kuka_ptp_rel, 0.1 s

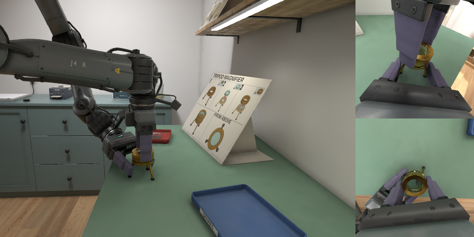R joints -2 4 -19 90 -48 -86 -111, 354 -101 69, 0 0 -100, -3 -100 0, 59. L joints 23 17 -99 63 24 10 -140, 347 -90 28, 44 -82 -38, -88 -47 0, 65. Torso joints 677. Base. Camera 218 -729 317, 34 91 -23, 94 -34 2

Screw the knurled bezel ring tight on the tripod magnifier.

R: PTP_REL {A1 -0.58, A2 0.01, A3 -0.94, A4 0.57, A5 5.49, A6 -0.40, A7 6.88}
R: GRIP(47.0)
L: GRIP(53.7)
